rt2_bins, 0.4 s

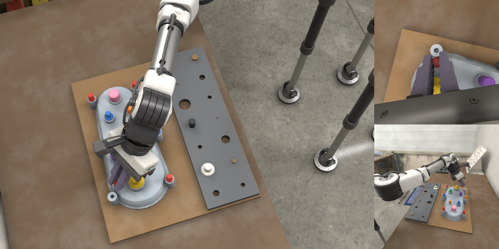R 919 272 94, 50 21 -84, 38 -93 -1, 10. Base. Camera 885 650 1134, -14 -39 -91, -93 36 -1

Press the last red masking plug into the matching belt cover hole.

0 142 133 118 129 127 126 255 128 128 128
